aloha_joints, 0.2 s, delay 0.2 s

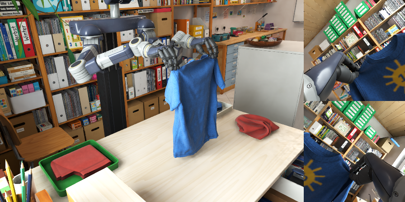R joints 38 78 -69 87 11 -52 58, 739 -188 477, 72 -2 -70, 70 -1 72, 0, tips 16 34 124, 21 48 125, 6 46 125, -12 47 122, -28 49 109. L joints 5 60 -35 81 -10 -58 37, 745 62 477, 72 -2 -70, -70 2 -72, 0, tips 15 -37 124, 22 -51 126, 5 -49 125, -12 -47 122, -27 -48 109. Torso joints 631. Base. Camera 1369 -881 717, -69 61 -38, 67 74 -5
[0.086, 1.056, -0.615, 1.411, -0.167, -1.013, 0.642, 0.00, 0.015, -0.037, 0.124, 0.022, -0.051, 0.126, 0.005, -0.049, 0.125, -0.012, -0.047, 0.122, -0.027, -0.048, 0.109, 0.672, 1.359, -1.202, 1.526, 0.196, -0.905, 1.020, 0.00, 0.016, 0.034, 0.124, 0.021, 0.048, 0.125, 0.006, 0.046, 0.125, -0.012, 0.047, 0.122, -0.028, 0.049, 0.109, 0.631, 0.000, 0.000, 0.000]

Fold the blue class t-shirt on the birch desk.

[0.052, 1.121, -0.604, 1.300, -0.185, -0.949, 0.669, 0.00, 0.019, -0.068, 0.109, 0.019, -0.030, 0.116, 0.005, -0.040, 0.120, -0.012, -0.046, 0.122, -0.027, -0.048, 0.109, 0.646, 1.400, -1.196, 1.426, 0.201, -0.826, 1.024, 0.00, 0.019, 0.066, 0.110, 0.019, 0.030, 0.116, 0.005, 0.038, 0.120, -0.012, 0.047, 0.122, -0.028, 0.049, 0.109, 0.632, 0.000, 0.000, 0.000]
